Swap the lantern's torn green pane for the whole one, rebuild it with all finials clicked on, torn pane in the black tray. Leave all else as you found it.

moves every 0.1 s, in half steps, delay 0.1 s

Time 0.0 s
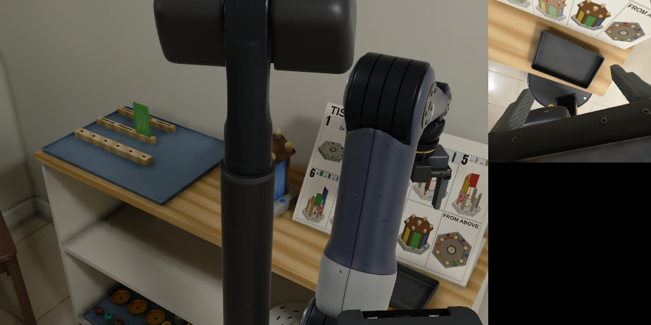C532 R582662471500600499600500506110e546569403

hold
B501502500
B504506500
B508511500
B511517500
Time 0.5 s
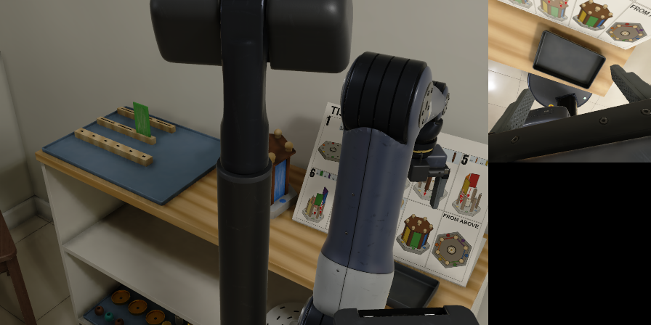C532 R579662472499600499600501506110e543569404

B515522500
B519528499
B522533499
B525537499
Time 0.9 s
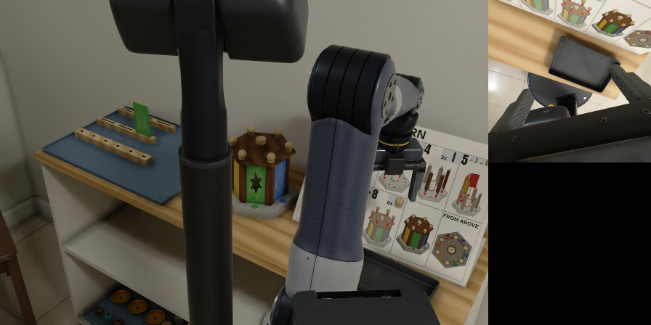C532 R567662479499600499600501505110e531569412

B528541500
B531546500
B533550499
B535553499
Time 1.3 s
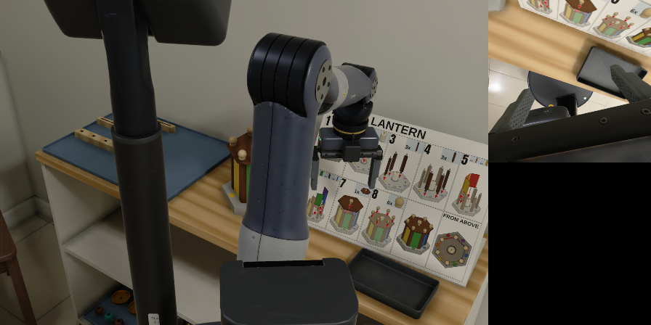C532 R550662490499600499600501505110e517569420

B537555499
B538557499
B540559499
B540559499
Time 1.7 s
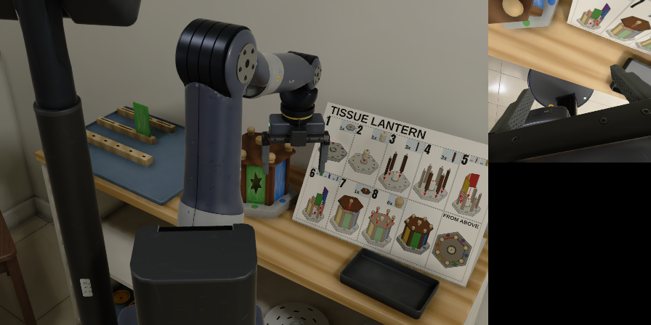C532 R521662507500600499600500505110e485569439

R500500500 B540560499
B540560499
B540560499
B540559499
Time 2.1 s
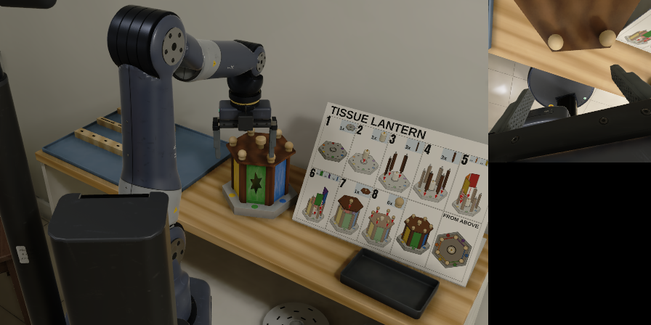C532 R495662523500600499600500505110e458569455

B538556500
B536554500
B535552499
B533549499
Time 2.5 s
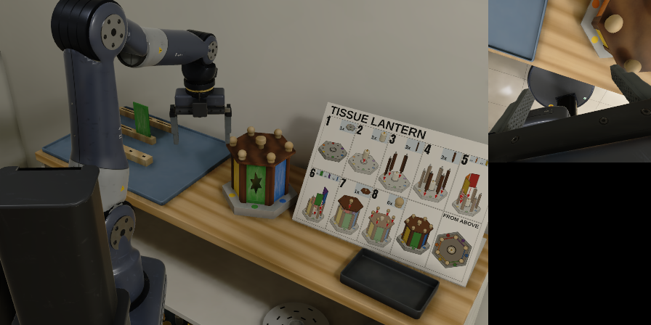C532 R470662538500600499600500505110e434569470

B530545499
B527542499
B524536500
B521531500
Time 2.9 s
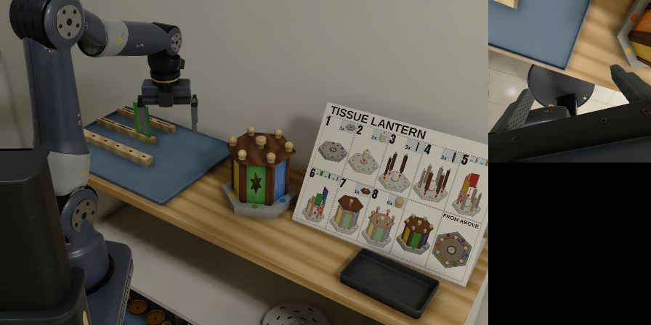C532 R453662548500600499600500504110e419569479

B518527499
B515522499
B511516500
B507510500
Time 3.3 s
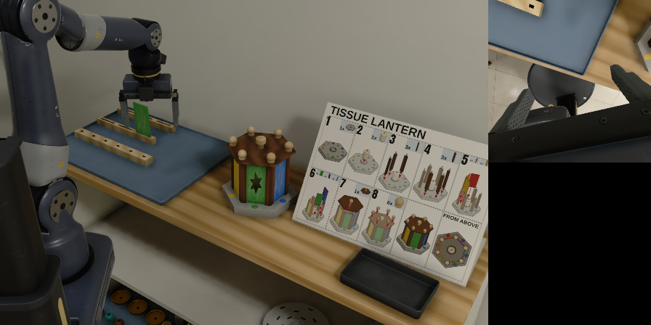C532 R442662555500600499600500504110e407569487

hold
hold
hold
hold
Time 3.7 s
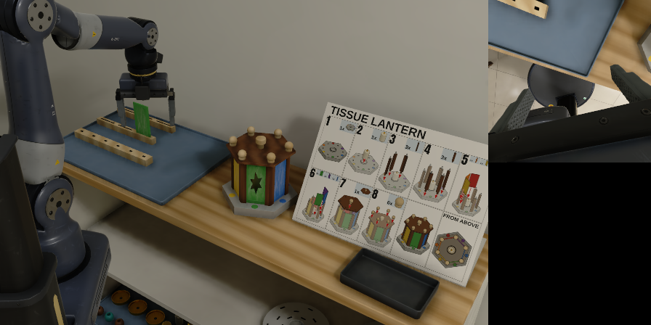C532 R441662556500600499600500504110e404569489

hold
R500490500500504500500
R503478499500512500460
R511464497500520500460
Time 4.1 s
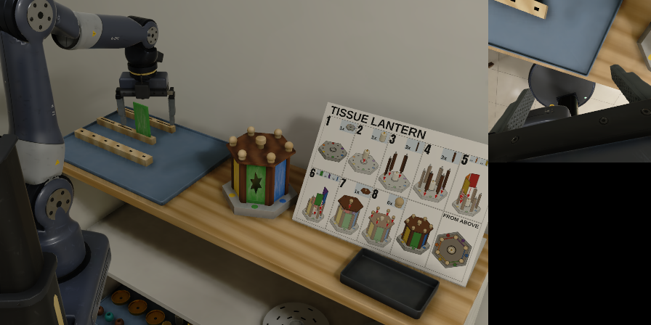C532 R441660556500600499600500502110e404569488

R523456495500528500460
R536468493500532500460
R545484491500534500460
R556496491500536500460
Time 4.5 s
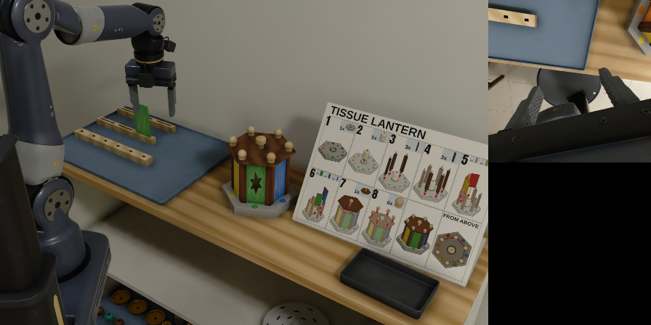C532 R447653555499600499598500480076e404569487

R564498491500536500500
R566500490500534500500
R569498489501534498500
R567498488501534498500
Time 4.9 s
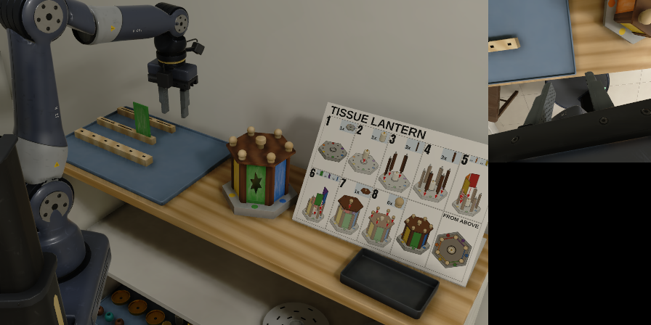C532 R462653553499600500588501452041e410570491

R564500489501534498500
R557500491500534500500
R556498491500536500500
R566498490501536498500
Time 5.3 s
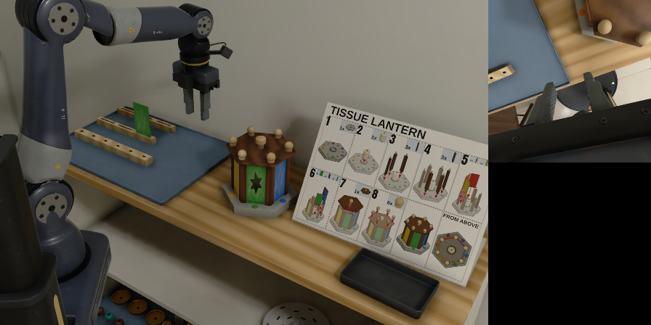C532 R475652551499600500572501431040e416572495

R575500489501534498500
R575500489500534500500
R567500488500530500500
R547500492501522498500
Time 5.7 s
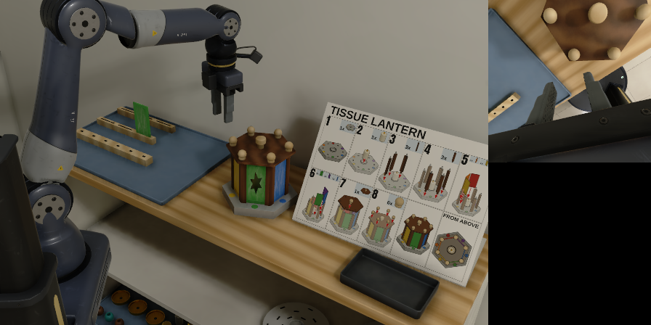C532 R490652548499600500555501416040e424574497

R527498494499514497500
R511498497498508499500
R503498499500502500500
hold
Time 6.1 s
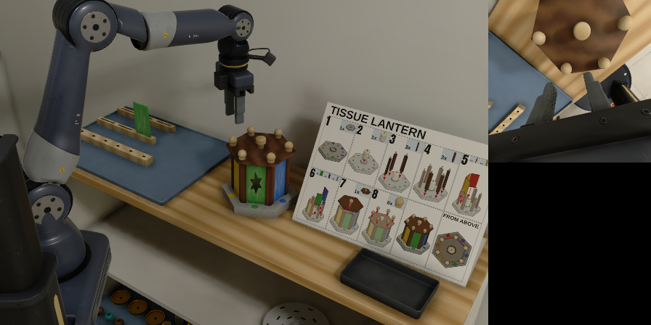C532 R495652547500600500546500411040e428576499

R498500499
R499502502
R498510506
R499520510
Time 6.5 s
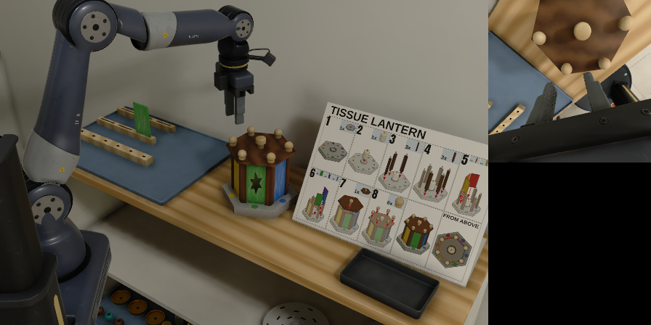C532 R495653548500600500547500412040e428576499

R499538510
R498552506
R499558502
R500556500
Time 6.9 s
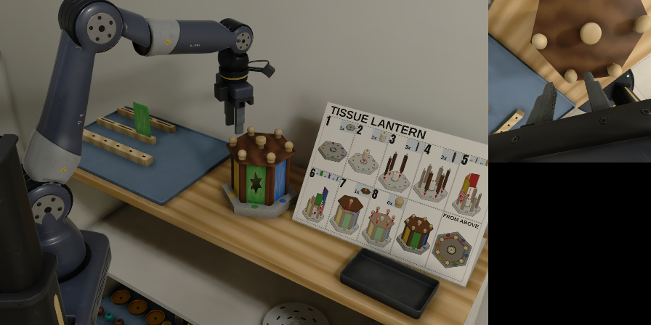C532 R495664550500600500547500412040e431578502

R501544498
R499530497
R498514499
hold
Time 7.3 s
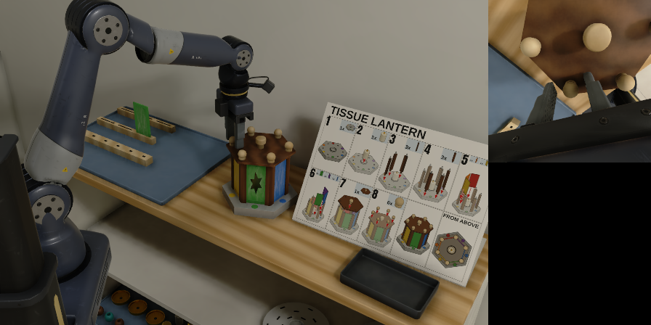C532 R495671549500600500547500412040e433579503

hold
R501500498500500500460
hold
hold
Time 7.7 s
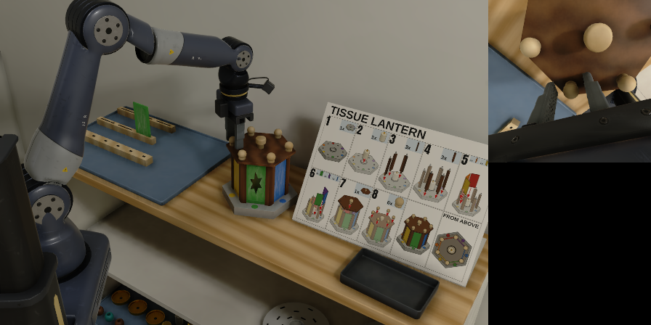C532 R495671549500600500547500412034e433579503

R498498499
hold
hold
hold
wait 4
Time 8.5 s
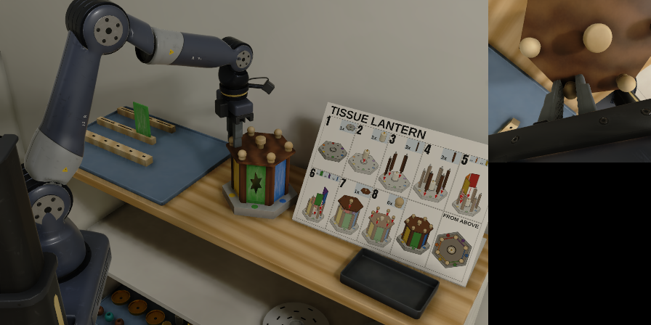C532 R495671549500600500547500412019e433579503

R498498499
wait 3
R496498499494500513500
R497498497487500527500
R497500497483500532500
R495498496485500527500
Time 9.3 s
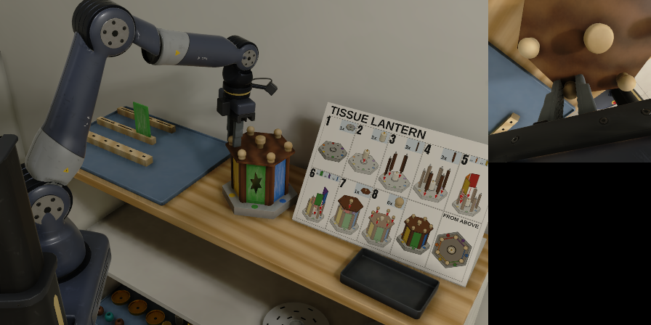C532 R495671549491599495547500412019e437582505

R498496499497500503500
R502496501511500480500
R500490500516498470500
R502488501516500471500
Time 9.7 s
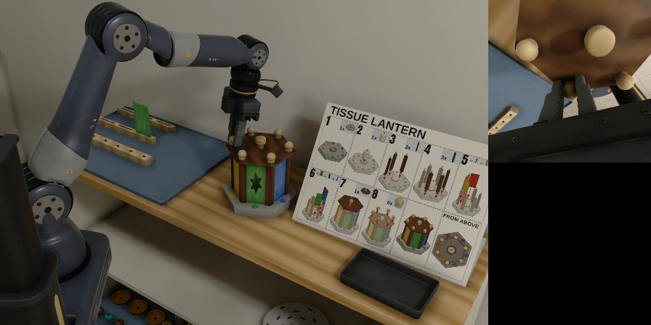C532 R495670549489599494547500412019e436581505

R502490501510500482500
R500496500
hold
hold
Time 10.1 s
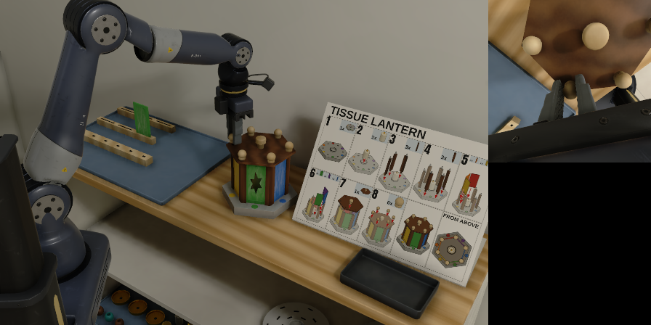C532 R495669549500600500547500412019e432579502

R498484499500498500500
R493468502500492500500
R465464516500486500500
R436472530500480500500
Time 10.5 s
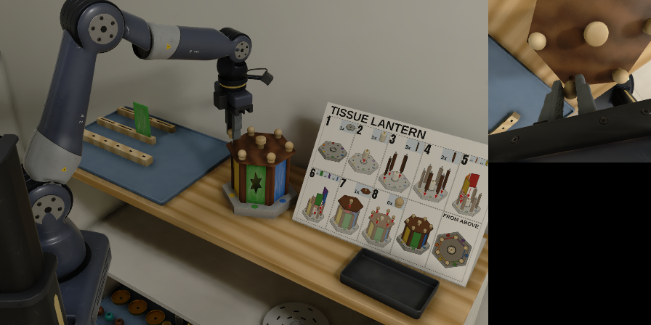C532 R492664551500600500552500415019e429577501

R419498537500476500500
R416530540500476500500
R423560536499476502500
R433580531499476502500
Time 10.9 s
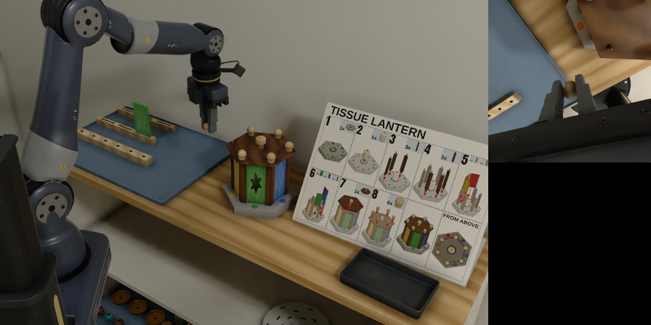C532 R474669559500600499567499426019e422575503

R443588528502478501500
R445588526502478501500
R444588524500476500500
R448588523500478500500
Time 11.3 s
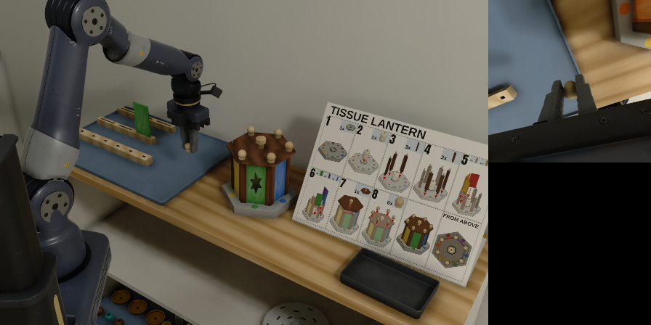C532 R464686564500600500577500436019e422578509

R463586517502486501500
R480578508502494501500
R491558503
R498534499500500500511
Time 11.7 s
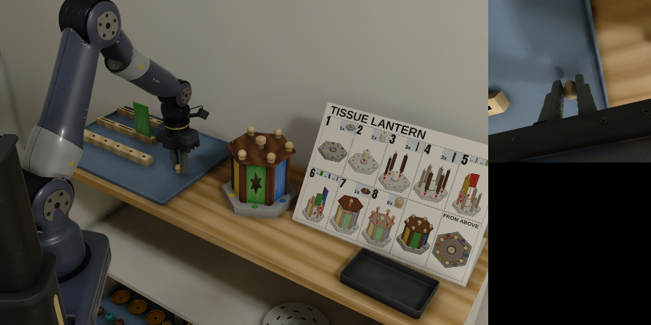C532 R457704567500600500583500444019e425583519

R501514498
R501504498
hold
hold
R500498500
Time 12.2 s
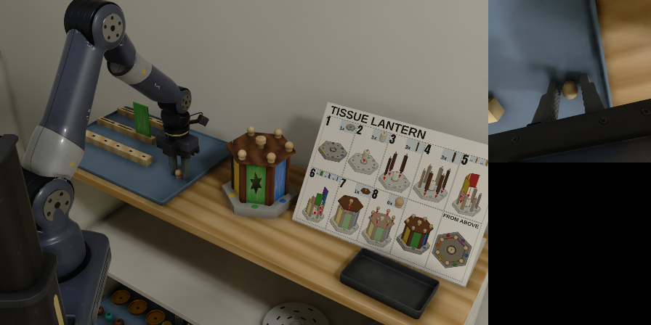C532 R457708567500600500583500444030e426585521

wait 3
R501484498500498500500
R503466499500496500508
R513440498500494500500
R527422496500490500500
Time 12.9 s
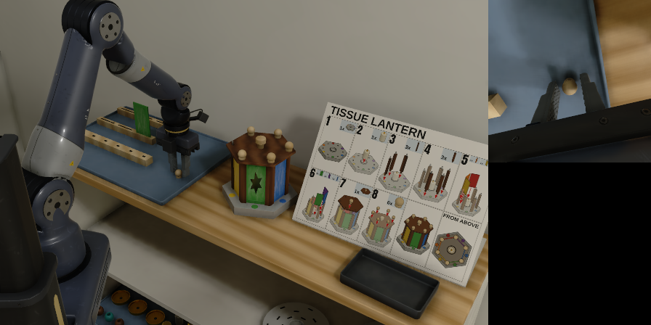C532 R457704567500600500584500445036e425584519

R542412493500490500500
R555410493500490500500
R559412492500488500500
R559414492500488500500
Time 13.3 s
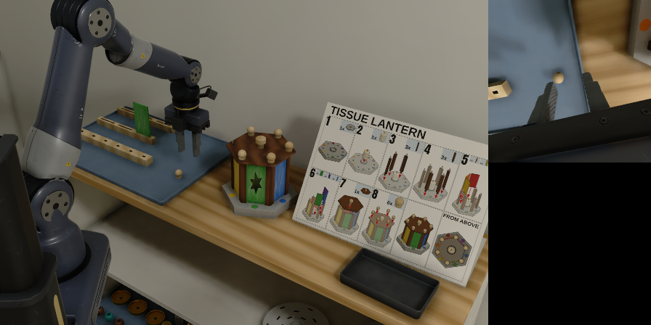C532 R467684566500600500588500452038e424578510

R561416493500488500500
R566422492498488499500
R579436490498488499500
R590454489500488500500
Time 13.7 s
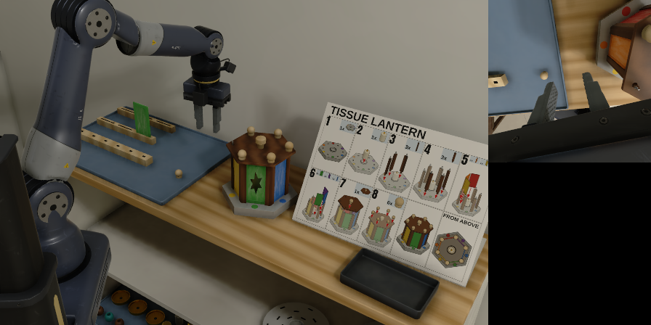C532 R481666565500600500592500461038e428579508

R594474489501490498500
R590490489501492498500
R568498493500492500500
R544500495
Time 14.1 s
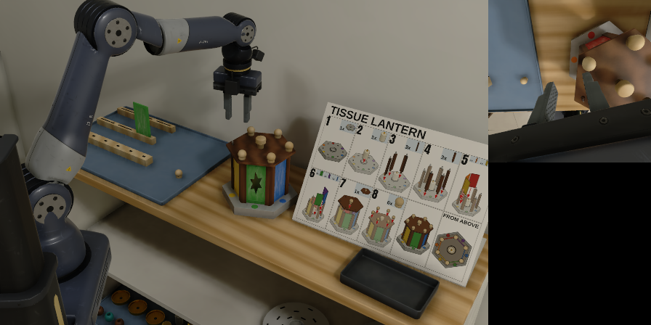C532 R501661563500600500595501468038e439585510

R518500497499498497500
R505500497
hold
hold
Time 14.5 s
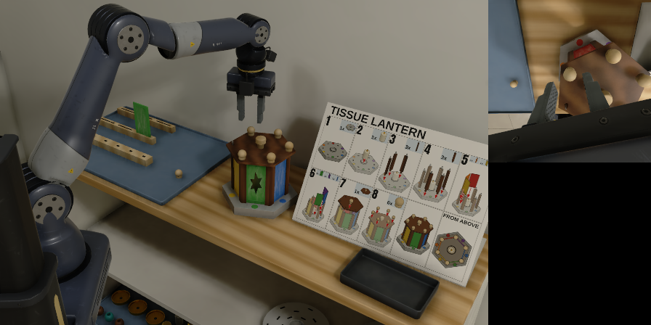C532 R505661562500600500595500469038e440586511

R497508495
R498518493502502501500
R498530493
R499540497500500500500
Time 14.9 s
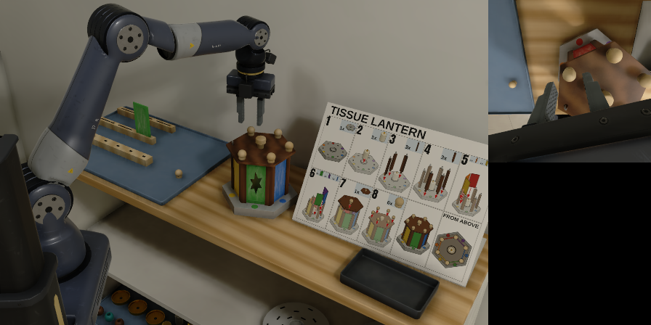C532 R505664561500600500595500469038e440586510

R498536499
R498524499
hold
R500502500
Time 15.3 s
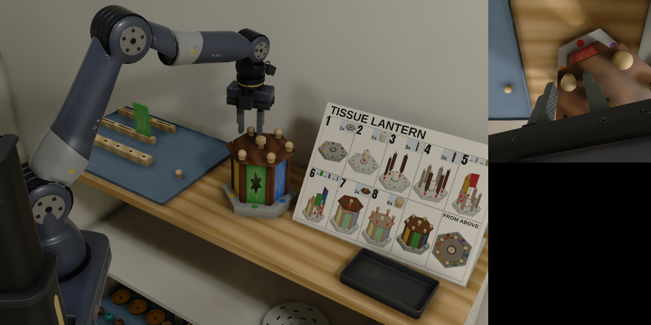C532 R505671561500600500595500469038e441587511

R500500500500500500462
hold
hold
hold
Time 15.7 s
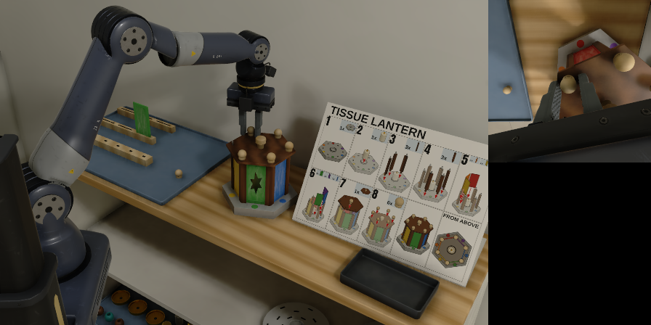C532 R505671561500600500595500469020e442587511

hold
hold
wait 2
R500498500515500494500
R499498502530500491500
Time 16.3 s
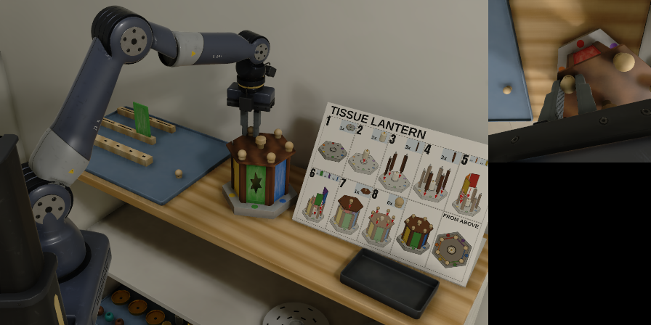C532 R505671561501600504595500469019e441586510

R500496500535500488500
R501494503528500490500
R498496499503500499500
R499496497479500508500
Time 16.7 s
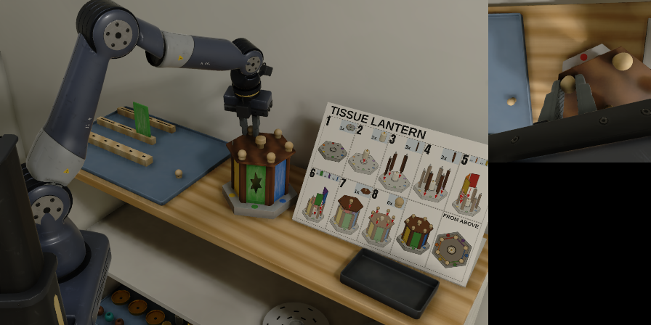C532 R505671561506598520595500469019e437582505

R499492497467500510500
R497490495470500509500
R497492497482500505500
hold
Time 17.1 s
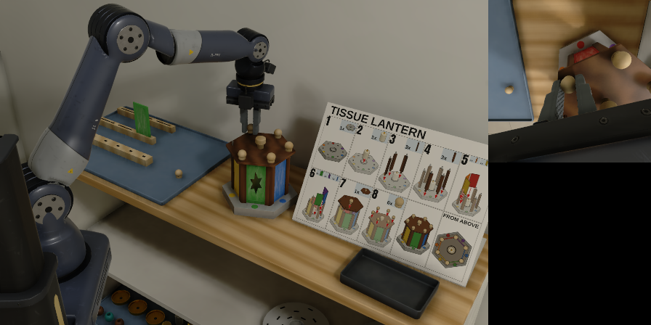C532 R505669561500600500595500469019e441586511

hold
hold
R498484499500502500500
R492470498500504500500
R465464497500506500500
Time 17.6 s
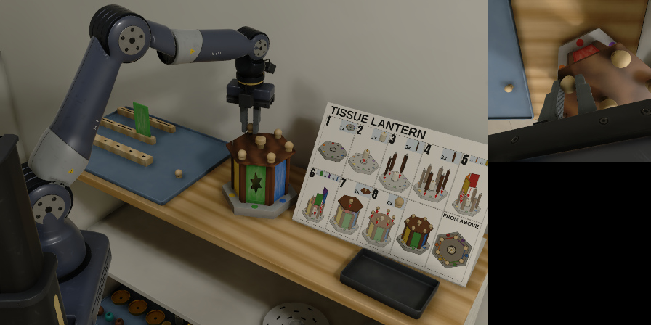C532 R505668561500600500595500468019e441586511

R432468495500510500500
R408482493500512500500
R397504492499510502500
R400528491499510502500
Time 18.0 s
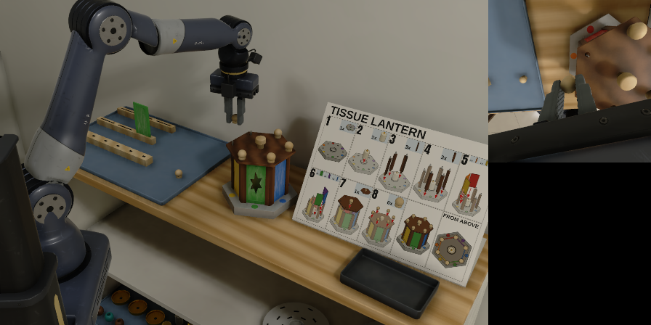C532 R492662560501600500592499462019e431580506

R408548491502512501500
R418564494502512501500
R424574494499512502500
R428580494499510502500
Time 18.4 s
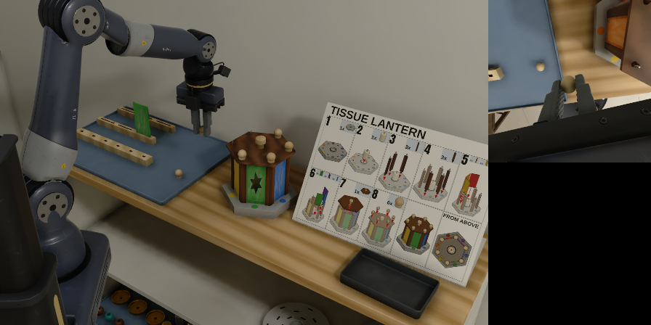C532 R470674559500600500588500453019e420575503

R430582494502510501500
R432582495502510501500
R436582496500510500500
R455580496500508500500
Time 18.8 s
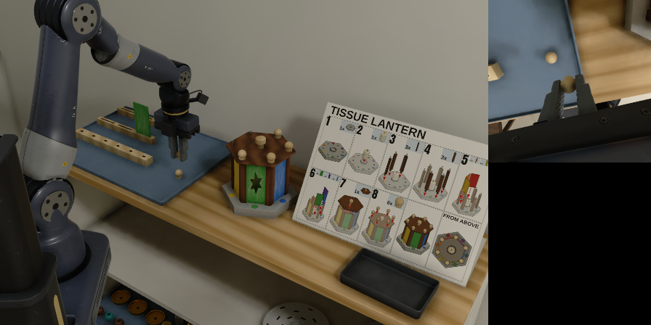C532 R455692557500600500585500447019e419576508

R475574498
R490554499
R498536499500500500511
R501516498
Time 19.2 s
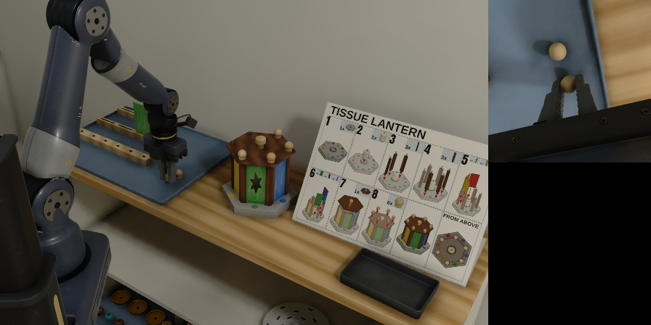C532 R450705557500600500583500444019e422579514

hold
hold
hold
hold
R500486500
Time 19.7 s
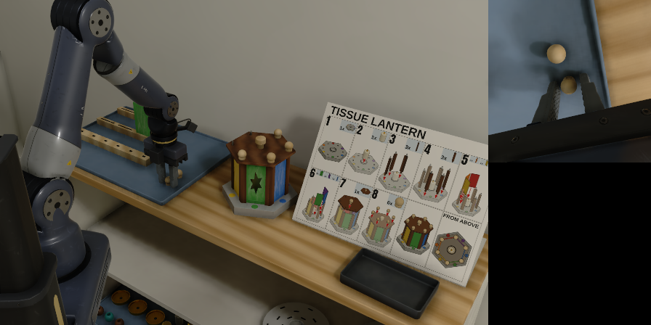C532 R450707557500600500583500444030e422580515

R503470499500500500508
R510448495
R521430488
R538418481
